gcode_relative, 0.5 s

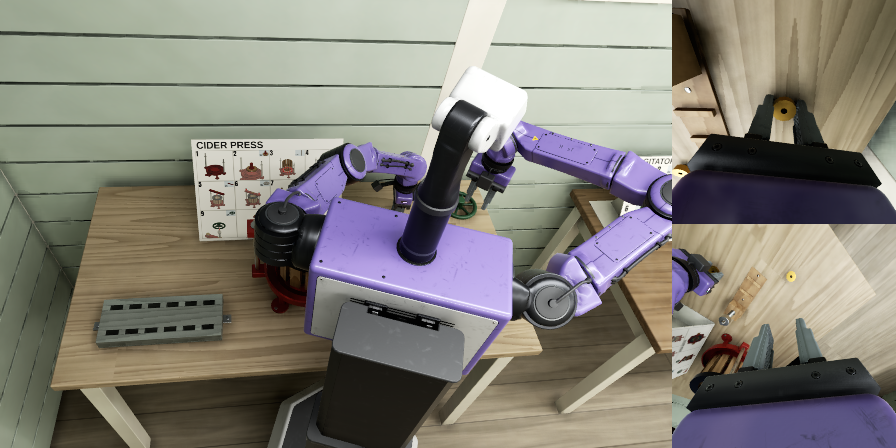R 424 -158 313, 0 0 -100, -32 -95 0, 34. L 584 16 14, 0 0 -100, 98 19 0, 30. Base. Camera -473 83 1198, 63 7 -78, 23 -97 9

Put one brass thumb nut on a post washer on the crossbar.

T2 G91 G1 X-8.4 Y-9.8 Z59.8 A0.0 B0.0 C0.0 S20.3
